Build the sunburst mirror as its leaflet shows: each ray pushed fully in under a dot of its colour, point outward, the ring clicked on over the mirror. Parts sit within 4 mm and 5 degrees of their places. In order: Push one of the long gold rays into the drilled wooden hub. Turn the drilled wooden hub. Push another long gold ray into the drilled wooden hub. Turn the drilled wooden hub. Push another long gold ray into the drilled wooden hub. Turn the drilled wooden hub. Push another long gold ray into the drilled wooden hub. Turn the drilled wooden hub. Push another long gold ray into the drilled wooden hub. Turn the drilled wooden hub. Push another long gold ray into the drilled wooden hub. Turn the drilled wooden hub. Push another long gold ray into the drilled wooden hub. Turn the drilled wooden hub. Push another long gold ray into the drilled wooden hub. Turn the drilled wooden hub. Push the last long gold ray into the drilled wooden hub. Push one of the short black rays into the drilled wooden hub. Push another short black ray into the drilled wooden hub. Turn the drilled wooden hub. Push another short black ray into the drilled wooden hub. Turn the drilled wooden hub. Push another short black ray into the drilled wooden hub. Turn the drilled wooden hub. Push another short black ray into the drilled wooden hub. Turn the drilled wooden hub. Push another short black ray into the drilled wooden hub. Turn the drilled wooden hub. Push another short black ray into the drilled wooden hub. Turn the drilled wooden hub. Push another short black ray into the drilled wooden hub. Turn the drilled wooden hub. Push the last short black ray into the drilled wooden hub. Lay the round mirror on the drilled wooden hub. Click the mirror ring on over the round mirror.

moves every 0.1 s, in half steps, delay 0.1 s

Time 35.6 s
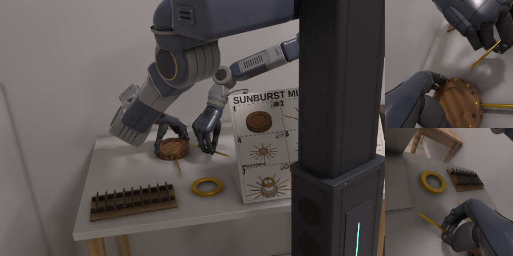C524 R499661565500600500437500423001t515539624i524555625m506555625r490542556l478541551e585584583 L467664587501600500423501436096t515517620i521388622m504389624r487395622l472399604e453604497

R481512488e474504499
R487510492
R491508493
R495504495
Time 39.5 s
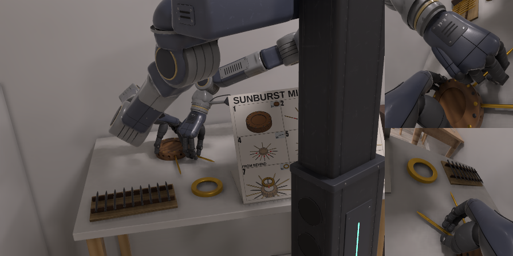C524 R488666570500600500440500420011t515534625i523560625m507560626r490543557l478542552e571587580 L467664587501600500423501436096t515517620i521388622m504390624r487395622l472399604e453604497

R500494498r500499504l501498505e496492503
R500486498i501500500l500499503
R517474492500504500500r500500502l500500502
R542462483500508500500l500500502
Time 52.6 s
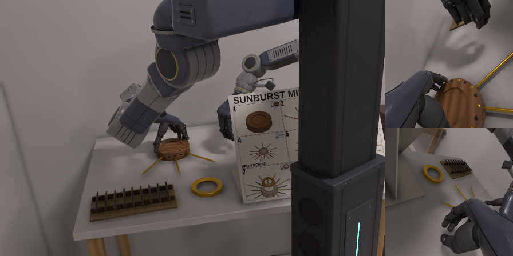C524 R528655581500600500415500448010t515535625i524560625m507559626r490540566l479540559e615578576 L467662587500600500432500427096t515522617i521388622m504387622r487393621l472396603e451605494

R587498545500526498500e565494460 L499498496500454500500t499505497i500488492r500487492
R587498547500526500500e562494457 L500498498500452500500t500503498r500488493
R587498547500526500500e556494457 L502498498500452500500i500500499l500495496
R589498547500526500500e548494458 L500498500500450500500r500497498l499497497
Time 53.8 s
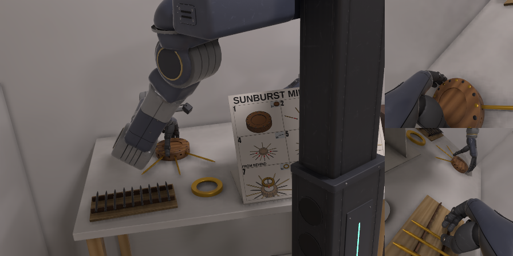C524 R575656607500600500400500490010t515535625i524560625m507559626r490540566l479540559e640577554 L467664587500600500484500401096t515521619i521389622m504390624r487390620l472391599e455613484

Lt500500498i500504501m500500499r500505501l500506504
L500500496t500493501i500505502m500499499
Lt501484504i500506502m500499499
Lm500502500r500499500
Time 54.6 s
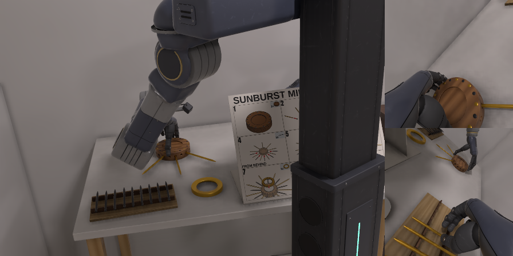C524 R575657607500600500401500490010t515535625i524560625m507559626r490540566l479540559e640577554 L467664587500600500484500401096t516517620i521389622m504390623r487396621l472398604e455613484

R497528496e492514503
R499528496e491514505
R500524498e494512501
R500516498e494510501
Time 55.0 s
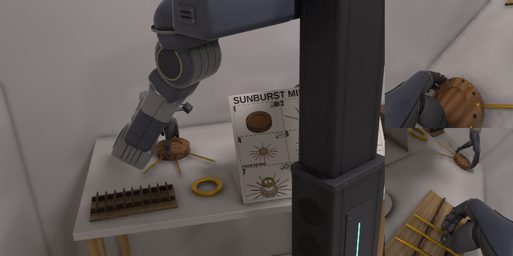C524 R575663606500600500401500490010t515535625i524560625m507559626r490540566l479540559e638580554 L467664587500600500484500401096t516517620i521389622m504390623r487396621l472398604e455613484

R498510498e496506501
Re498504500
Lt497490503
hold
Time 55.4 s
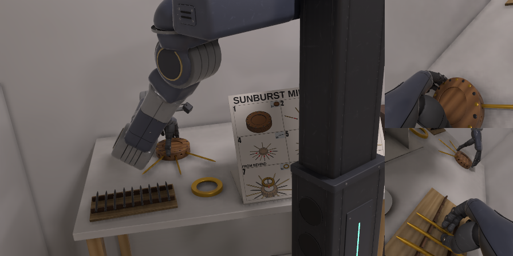C524 R575664607500600500401500490010t515535625i524560625m507559626r490540566l479540559e638581554 L467664587500600500484500401096t515519620i521390622m504391624r488396621l472398604e455613484

Rt500506500i500495500m500494500
L499502496
Rt500506500i500495500m500494500
Rt501503499m500498499
Rt501508498i499497499m499496498r500500499
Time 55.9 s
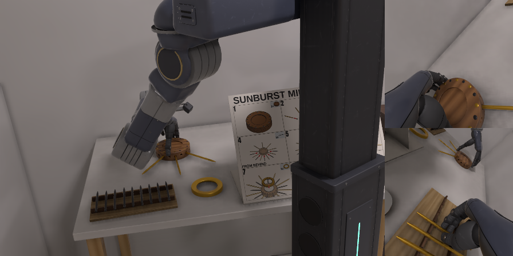C524 R575664606500600500401500490003t514538625i524556626m507555627r490540566l479540559e638581554 L467664587500600500484500401096t515519620i521390622m504391624r488396621l472398604e455613484

Rt502513495i498495498m499494496r500500497l500500498
Rt502516494i498494497m499492496
Rr500500497l501500497
Rt501514495r500500497
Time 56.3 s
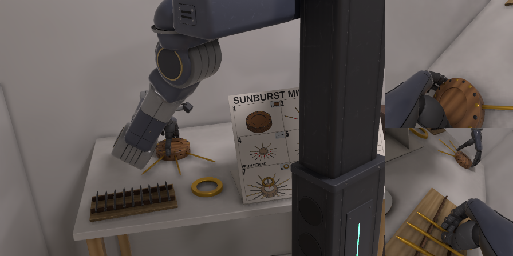C524 R575664607500600500401500490001t515539625i523556625m506555626r490540564l478540557e638581554 L467664587500600499484499401096t515519620i521390622m504391624r488396621l472398604e455613484

Rl501501498
Rr500500497l500500498
hold
Rr500500497l500500498
hold
R499498496
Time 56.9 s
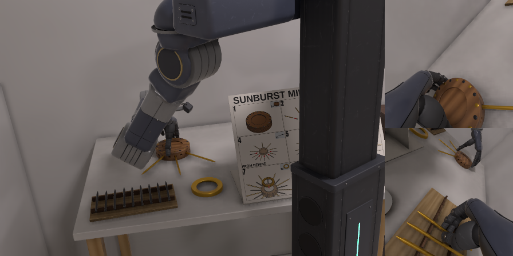C524 R575664607500600500401500490001t515539624i523556625m506555626r490540559l479540553e638581554 L467664587500600499484499401096t515519620i521390622m504391624r488396621l472398604e455613484

Rr500501498l500501498
Lt499489502i499512504m501506502
hold
Rr500501499l500501499
R498494498 L498502498502504500500
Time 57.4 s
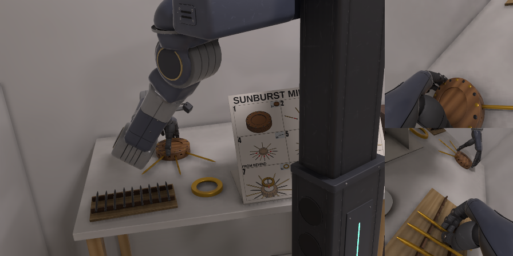C524 R574664606500600500401500490001t515539624i523556625m506555626r490541557l478541551e638581554 L467664587500600500484500401096t515518620i521389622m504390624r488396621l472398604e455613484

R498486498 L498502498502508500500t498491501m501508501r500505501
R493472495t500513495r499502499 L498502498500514500500
R481458488e507474505 L500502498500520500500
R461458475500492500500e503474510 L500502496500524500500t495491502m501507501r501504501
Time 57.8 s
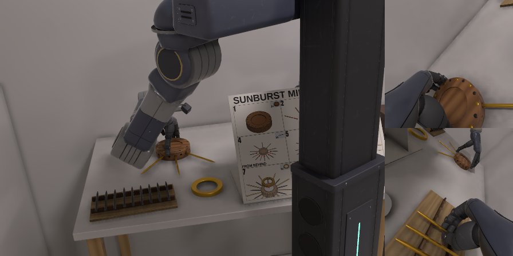C524 R573660606500600500401500490001t514539624i523556625m506555626r490542556l478542551e639578554 L467664587500600500477500403096t517518620i521389622m504390624r487397621l472398604e453612485

R438472462500482500500e489484523 L500500496500526500500
R425484456500476500500e478494531 L499500496500528500500
R421494456500476502500e471500537 L498502498500530500500
R421500454500476502500e465506538 L498500498500532500500
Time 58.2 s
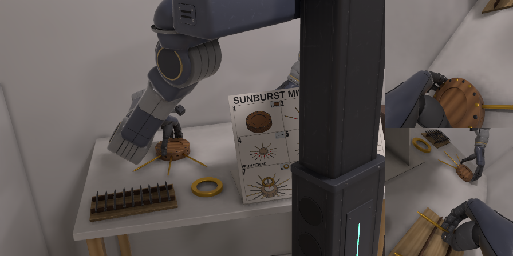C524 R557655597500600500403500474001t514539624i523556625m506555626r490543556l478542551e636576560 L467664587500600500455500410096t515519620i521390622m504391624r487397621l472398604e452610487

R421502454500476500500e461506539 L500500498500532500500
R421502454500476500500e455508541 L500502496500530500500
R423502454500476500500e450506542 L500502496500528500500
R423500454500476500500e444506541 L500500496500526500500
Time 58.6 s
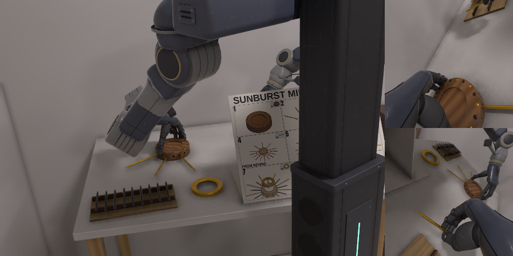C524 R542655589500600500409500459001t514539624i523556625m506555626r490543556l478542551e626577569 L467664587500600500439500421096t515519620i521390622m504391624r487397621l472398604e451606492

R423500454500476500500e438508541 L498502498500524500500
R421502454502476502500e435508538 L498502498500520500500
R421502454502476502500 L500500496500514500500
R421502454500476500500 L500500496500510500500
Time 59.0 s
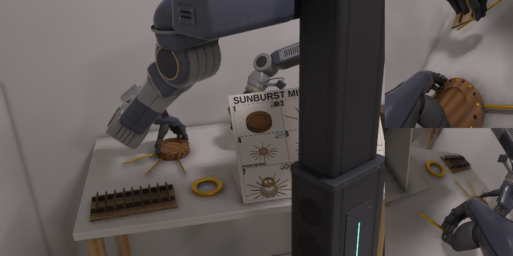C524 R523656578500600500419500441001t514539624i523556625m506555626r490543556l478542551e612578577 L467664587500600500426500433096t515519620i521390622m504391624r488397621l472398604e451604495

R423504454500476500500
R425508454500476500500e414512524
R425512456500478502500e411512517
R432518463500480502500e418516508
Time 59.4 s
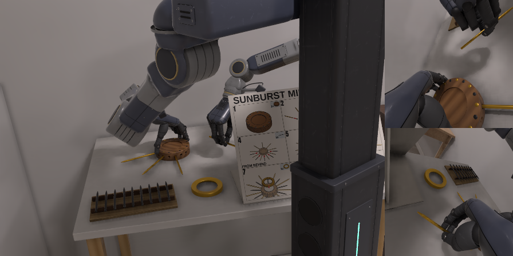C524 R508658569500600500430500429001t514539624i523556625m506555626r490543556l478542551e593581582 L467664587500600500425500434096t515519620i521390622m504391624r488397621l472398604e451603496

R443524469500484500500
R459522477
R472518482502498502500
R483512490
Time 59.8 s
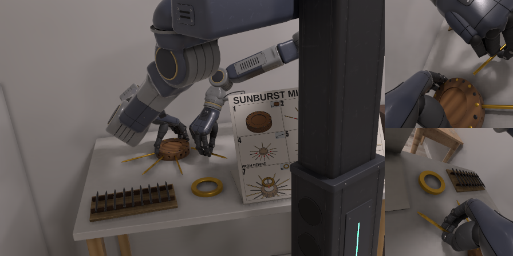C524 R497663564501600500437500422001t514539624i523556625m506555626r490543556l478542551e582585582 L467664587500600500425500434096t515519620i521390622m504391624r488397621l472398604e451603496

hold
R500500500500500500500
hold
hold
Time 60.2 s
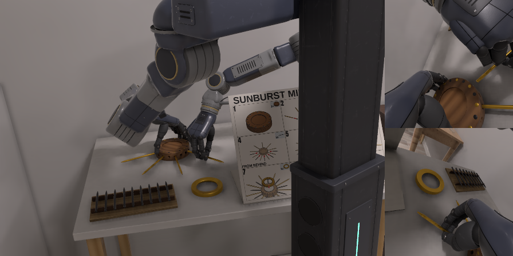C524 R495664563500600500437500422001t514539624i523556625m506555626r490543556l478542551e581586582 L467664587500600500425500434096t515519620i521390622m504391624r488397621l472398604e451603496

R500500498
R500504502500498500500
R500508504 Lt495490502i499512504
R498506504500496500500
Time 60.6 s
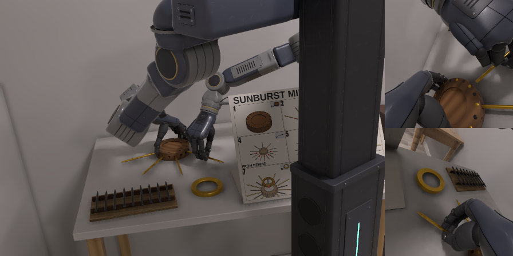C524 R495665564500600500438500422001t514539624i523556625m506555626r490543556l478542551e580586581 L467664587500600500425500434096t515519620i521390622m504391624r488397621l472398604e451603496

R498504504
R498504504500498500500
R496502503500498500500
R493500505
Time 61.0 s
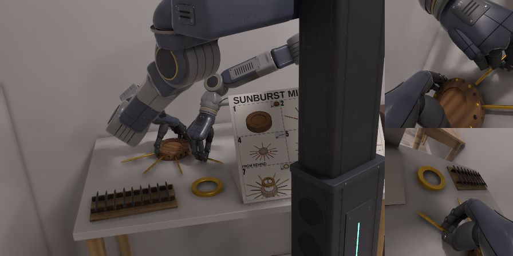C524 R494666565500600500440500420001t514539624i523556625m506555626r490543556l478542551e579587581 L467664587500600500425500434096t515519620i521390622m504391624r488397621l472398604e451603496

R491498505
R491498505
R491500505
R491500505
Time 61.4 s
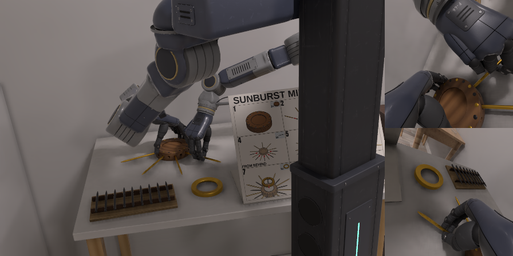C524 R492666566500600500440500420001t514539624i523556625m506555626r490543556l478542551e576587581 L467664587500600500425500434096t515519620i521390622m504391624r488397621l472398604e451603496

R491500505
R493498505
R493498505e486494502
R491498505
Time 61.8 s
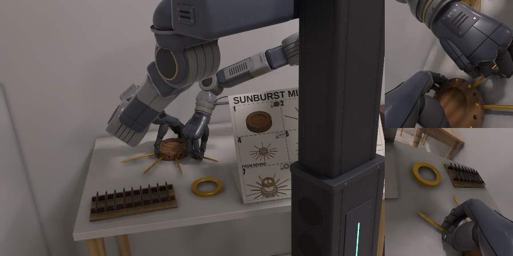C524 R491666568500600500440500420001t514539624i523556625m506555626r490543556l478542551e574587581 L467664587500600500425500434096t515519620i521390622m504391624r488397621l472398604e451603496

R491498507
R491500507 Lt497491502i499511504r501505501
R491500505
R494498503
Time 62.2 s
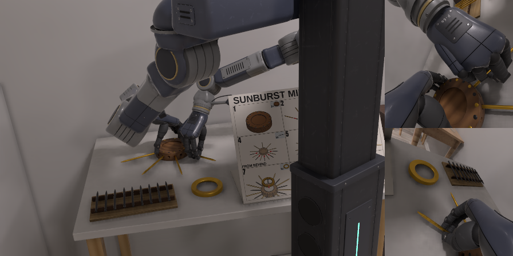C524 R488666570500600500440500420001t514539624i523556625m506555626r490543556l478542551e572587581 L467664587500600500425500434096t515519620i521389622m504391624r488397622l472398604e451603496

R496498501
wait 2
Rt500509497i500496499m500494497
Rt500503499i500499499m500498499
R500498500t500499500i500501500m500501500
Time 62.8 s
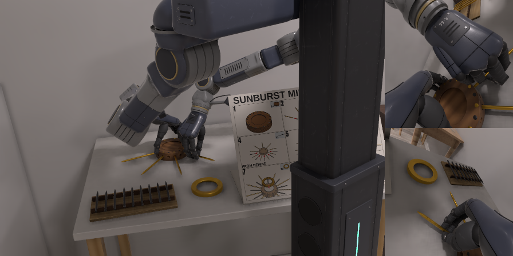C524 R488666570500600500440500420002t514539624i524556625m507555626r490543556l478542551e571587581 L467664587500600500425500434096t514519620i521390622m504391624r488397622l472398604e451603496

Rt500498500i499502500m500502500
Rt500497500i500504500m500504500
Rt500497500i500503500
hold
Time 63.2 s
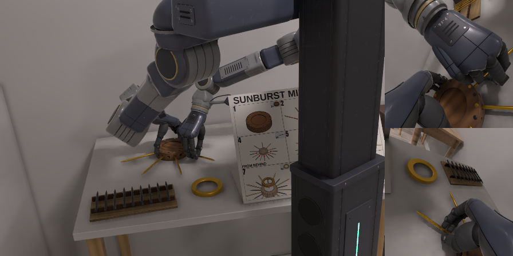C524 R488666570500600500440500420007t515536625i523559625m507558626r490543556l478542551e571587581 L467664587500600500425500434096t514519620i521390622m504391624r488397622l472398604e451603496

Ri500499500r500499502l500500503
R502498498i500499500r500498506l500499504
R502490498m500500499r500498505l501498506
R507482495r500498504l501498503
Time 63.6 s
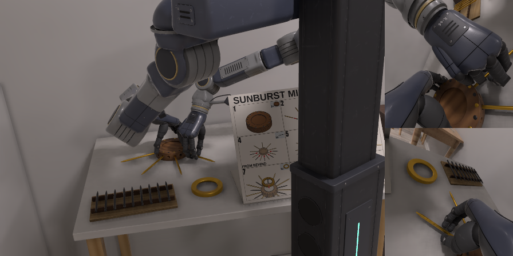C524 R488664570500600500440500420010t515534625i524559625m507560625r490541561l478540556e571586581 L467664587500600500425500434096t514519620i521390622m504391624r488397622l472398604e451603496

R526468487500506500500r500498504l500499502 Lt498491502
R553458482500510500500i500501500l500500502e569474515
R579460494500518500500r500500502e595470512
R594468508500524500500r500500502e609478500 Lt498493502i499507503m500505501r500503501
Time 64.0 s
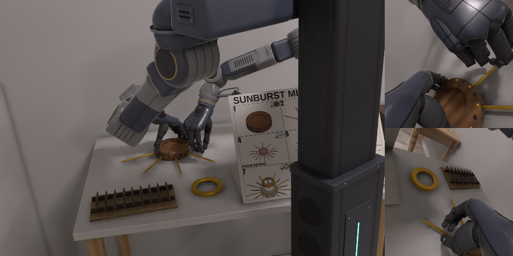C524 R498657568500600500433500425010t515534625i524559625m507560625r490539564l478540558e586581583 L467664587501600500424501434096t515519620i521390622m504391624r488397622l472398604e451603496

R597480526500524500500r500501501l501500501e608484487 Lt500498501i500502501m500501501r500501500
R596490538498524498500r500501502e599488478 L500498498500498502500t500501499i500499499m500499499r500499500l500499499
R595498544498526498500e595492470 L498492498500492500500t500502498i500497498m500498498r500498500l500498498
R593500544500526500500l500499501e589492463 L498488498500484500500t499503498i500495497m500496497r500496500l500496497
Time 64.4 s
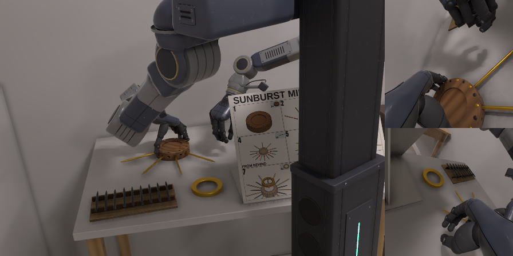C524 R522655577500600500419500442010t515534625i524560625m507560625r490540566l479540559e610578579 L467663587500600500427500431096t515521618i521390622m504389623r487395622l472397603e451604495

R593498544500526500500e580492460 L498490498500470500500t502504498i500493496m500494497r500494498l500494496
R593496544500524498500e574494455 L499496496500460500500t500507496i500489492m500491494r500485491l500489492
R595498546500524498500e566494454 L500498496500454500500t500504497i500491493l500490493
R593498546500526500500e558494453 L500498498500452500500t498502498i500494494r500491494
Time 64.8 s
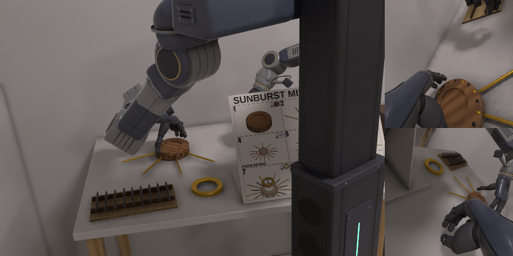C524 R543654588500600500409500459010t515534625i524560625m507560625r490540566l478539560e627577568 L467662587500600500452500413096t515527615i521381616m504380617r487381614l472386595e451608489

R593498546500526500500e552490454 L500498500500452500500t500499500i500498498r500497498l500496497
R593498546500526498500 L500500498502456500500l500498498
R595500546500524498500 L500506496502466500500t501500500
R593498544500524500500e531498462 L500510498500476500500
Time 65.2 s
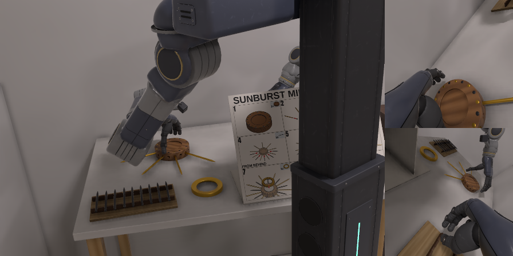C524 R564654598499600500403499477010t515534625i524560625m507560625r490540566l478539560e638576557 L467663587500600500479500402096t515526615i521379615m504380616r487380613l472385594e453612484

R586500541500524500500e524496469 L500508498500488500500i500501500
R576502538500520498500e515500478 L500504498500496500500t500497502i500506504m500505503r500505503l500505504
R557506529500512498500e505504489 L498502498500498500500t500488507i500512508m500512508r500511508l500511508
R538510517500506500500e500506496 L498500498500498500500t500488507r500511507l500511508
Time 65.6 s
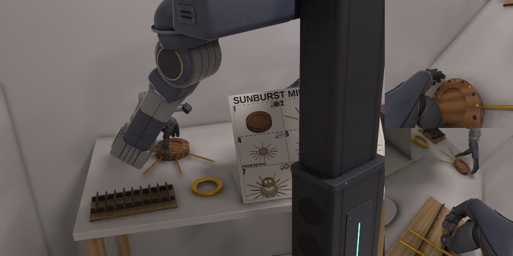C524 R578655605500600500401500489010t515534625i524560625m507560625r490540566l478539560e642576551 L467664587500600500483500401096t515523617i521384619m504384619r487384616l473391599e454613484

R519506506 L500500498500498500500i500513507m500511506r500512506l499508505
L500498498500498500500t500502499i500504502m500503501r500507502l499501500
Lt501498499i500506502m500500499
Lt501491502i500508503m500501499l500498499
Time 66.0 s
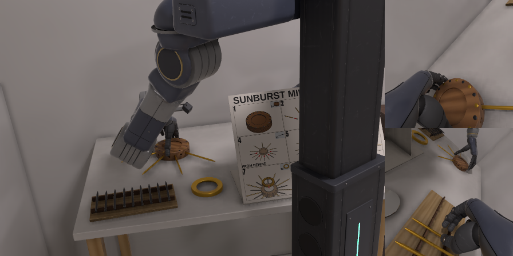C524 R581656606499600500400499490010t515534625i524560625m507560625r490540566l478539560e642576551 L467664587500600500485500401096t515521618i521390622m504390623r487395621l472398603e454613484

R498498498 Lt501485504i500510503m500502500
Lt500487504m500504501
Lt499486504i499514505m500508502r500504500l500503502
R500502498 Li499515505m500509502r500504501
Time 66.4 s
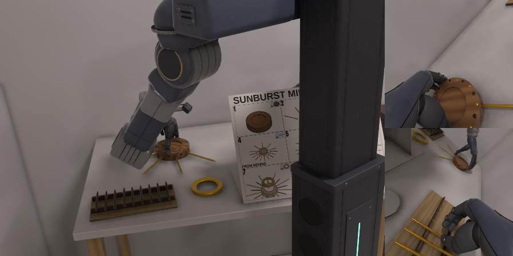C524 R581656606500600500401500490010t515534625i524560625m507560625r490540566l478539560e642576551 L467664587500600500484500401096t516518620i521389622m504390623r487395621l472398604e454613484

R498518500 Lr500505501
R498532498
R498530498
R498522498
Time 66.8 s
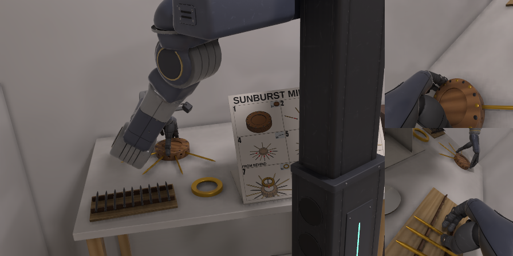C524 R580662606499600500401499490010t515534625i524560625m507560625r490540566l478539560e640580551 L467663587500600500484500401096t515519620i521390623m504391624r487397622l472399604e454613484

R498516498
R500510498
hold
Lt498485503i500512504m500506501r501502500
